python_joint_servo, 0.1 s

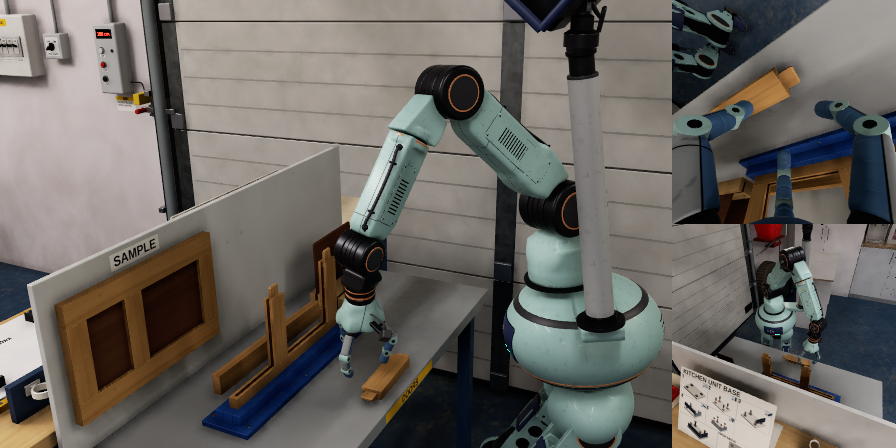R joints -38 32 110 -24 37 46, 365 248 83, 5 -16 -99, 98 19 2, 78, tips 0 -47 146, 40 24 146, -41 24 147. Torso joints 273. Base. Camera 135 1544 839, 19 -92 -33, -98 -19 -4
arm.servo_j([-0.655, 0.565, 1.917, -0.412, 0.651, 0.802])
arm.gripper.move(0.078)
arm.move_thumb(0.000, -0.047, 0.146)
arm.move_index(0.040, 0.024, 0.146)
arm.move_middle(-0.041, 0.024, 0.147)
torso.move(0.273)
base.move(0.000, 0.000, 0.000)

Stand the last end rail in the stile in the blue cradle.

arm.servo_j([-0.651, 0.563, 1.920, -0.384, 0.636, 0.833])
arm.move_index(0.041, 0.024, 0.146)
